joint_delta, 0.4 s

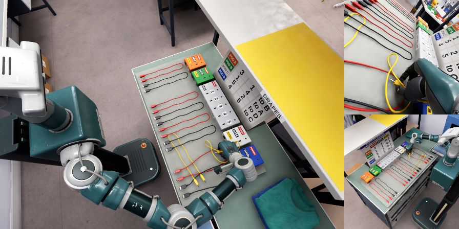R joints 62 49 -71 66 112 -69 -75, 581 -237 848, -4 2 -100, 16 99 1, 0, tips 15 37 123, 16 58 126, 6 44 68, -10 40 60, -21 40 54. Torso joints 706. Base. Camera 334 -294 1723, 9 37 -92, 93 -36 -5

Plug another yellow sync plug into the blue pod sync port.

R507509496513501501514501t501512496i503482493m500500497r500501497l500501498 B500500500
